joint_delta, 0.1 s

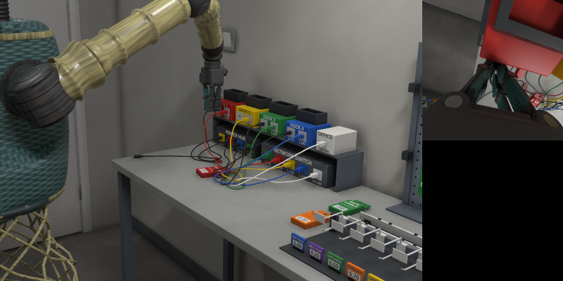R joints 118 -3 46 70 -42 -65 51, 840 155 960, -1 -1 -100, -2 -100 1, 11. Torso joints 601. Base. Camera -366 -1544 1413, 56 79 -27, 82 -58 0

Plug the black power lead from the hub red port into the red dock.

R505501497508497511504517 B500500500
